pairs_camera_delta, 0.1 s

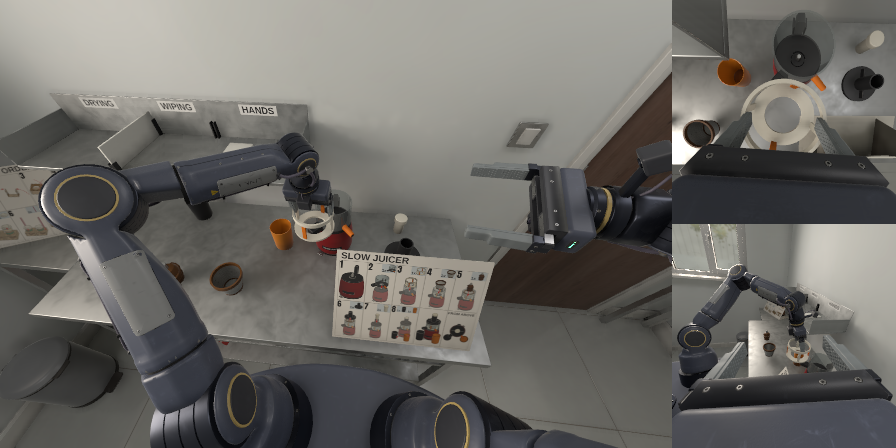R 213 -38 367, -92 -16 36, 33 -82 47, 110. L -66 -40 691, 5 44 90, 98 13 -12, 91. Base. Head 6 48. Camera 1597, 0 -66 -75

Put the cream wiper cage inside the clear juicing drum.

R: position x=+0 y=+0 z=+0 rotation rx=-0.1 ry=+0.0 rz=+0.0 | L: position x=+27 y=-39 z=+19 rotation rx=+0.2 ry=-4.3 rz=-4.5 grip=+8 | base forward=+0 left=+0 turn_left=+0.0
